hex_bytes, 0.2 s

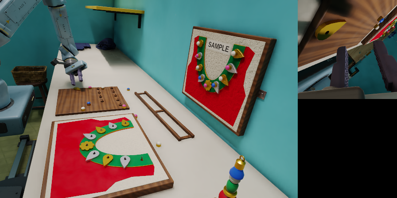R -334 335 874, 34 63 -70, 84 -53 -7, 33. Base. Camera 385, 3 41 91, 100 -8 0

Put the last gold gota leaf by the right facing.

8087D57ED752806489895800800800
